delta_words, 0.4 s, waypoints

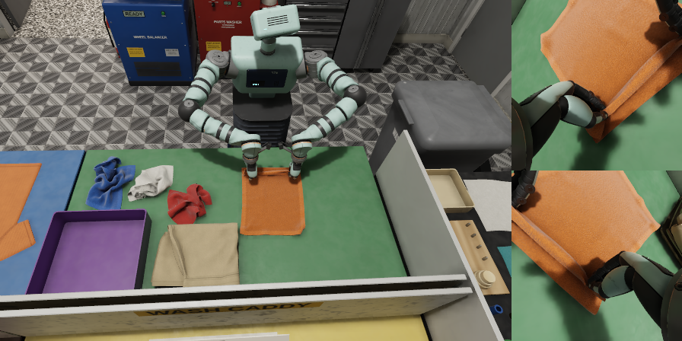R 39 1123 788, -3 87 50, 5 50 -86, 0, tips 12 39 102, 17 43 104, 3 47 105. L 214 1123 799, -3 86 50, -5 -50 86, 0, tips 16 -35 104, 20 -46 105, 4 -44 104. Base. Camera 1953, 4 81 58, 100 -5 0

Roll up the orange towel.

R up 2 near 2 tipnear 2t503508497i500495498m500496498 L right 1 up 1 near 2 tipnear 3t499489495i497509496m500501499 B500500500
